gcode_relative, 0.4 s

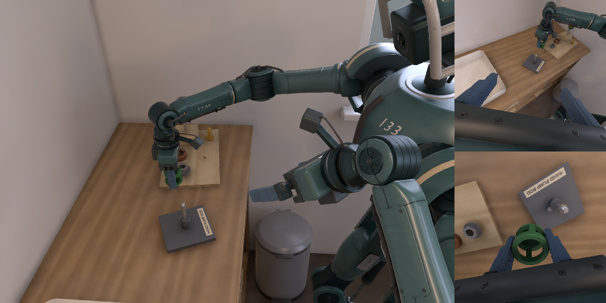R 592 -192 145, -1 0 -100, -1 100 0, 50. L 336 178 448, 54 -56 -63, -76 -64 -9, 110. Base. Camera 417 690 905, 2 -79 -61, -100 1 -4

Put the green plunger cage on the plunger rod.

T1 G91 G1 X19.0 Y68.4 Z16.0 A0.0 B0.2 C4.2 S41.0
